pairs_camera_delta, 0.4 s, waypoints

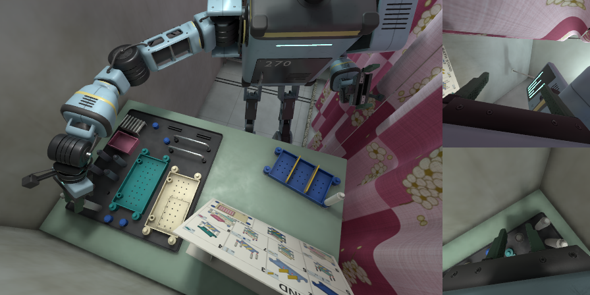R -441 166 621, -35 76 54, -78 -56 29, 40. L 481 -197 665, -28 12 -95, 8 -99 -15, 110. Base. Camera 741, -3 -46 -89

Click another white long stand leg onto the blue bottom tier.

R: position x=+3 y=+27 z=+55 rotation rx=-0.2 ry=+0.4 rz=-0.2
